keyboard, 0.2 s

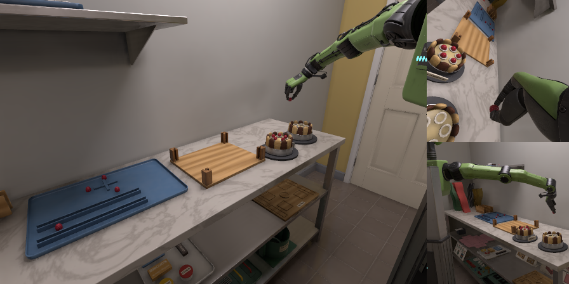R 427 263 1228, -6 93 35, -99 0 -17, 5, tips 16 32 124, 16 60 126, 7 44 67, -10 42 59. Base. Camera 1323, -1 39 92, 100 3 0

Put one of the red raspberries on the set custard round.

> d11 f31 w7 e11 l1 x5
